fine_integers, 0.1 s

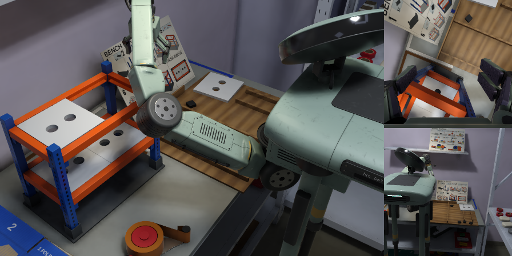R 744 -88 367, 16 -24 -96, -92 -38 -6, 111. Base. Camera -35 839 1043, 42 -65 -63, -83 -56 2
74382,-8813,36679,24836,-16888,4170,11086,0,0,0

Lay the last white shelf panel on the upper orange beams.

74177,-14250,36179,23348,-19345,3909,11089,-2,3,0
